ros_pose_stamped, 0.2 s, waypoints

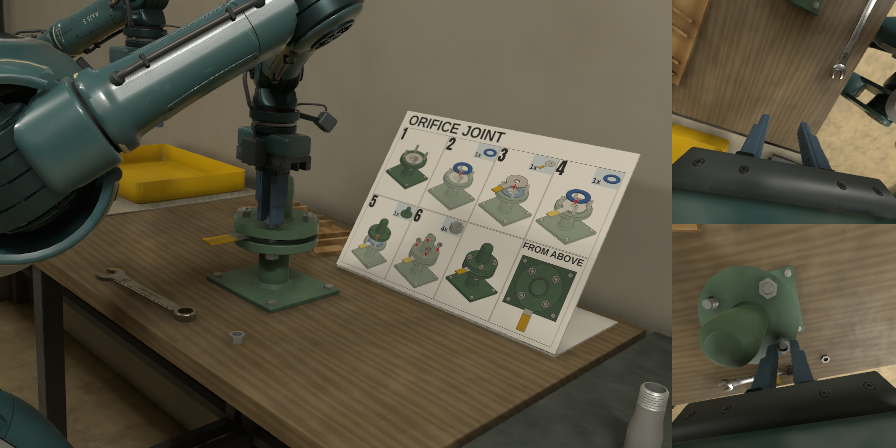R 385 42 134, 1 -1 -100, 34 -94 1, 18. L 256 332 222, 0 0 -100, -88 -48 0, 40. Base. Camera 53 -894 412, 41 87 -28, 91 -40 8
right_pose: {position: {x: 0.3851, y: 0.0422, z: 0.1342}, orientation: {x: 0.985, y: 0.175, z: 0.004, w: 0.005}}
right_gripper: {position: 0.0184}
left_pose: {position: {x: 0.2560, y: 0.3325, z: 0.2222}, orientation: {x: 0.859, y: -0.511, z: 0.002, w: 0.001}}
left_gripper: {position: 0.0400}
base: {forward: 0.0000, left: 0.0000, turn_left: 0.000}

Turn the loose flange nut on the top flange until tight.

right_pose: {position: {x: 0.3854, y: 0.0441, z: 0.1352}, orientation: {x: 0.999, y: 0.032, z: 0.009, w: 0.003}}
right_gripper: {position: 0.0153}
left_pose: {position: {x: 0.2561, y: 0.3325, z: 0.2223}, orientation: {x: 0.859, y: -0.511, z: 0.002, w: 0.001}}
left_gripper: {position: 0.0406}
base: {forward: -0.0001, left: 0.0000, turn_left: 0.000}
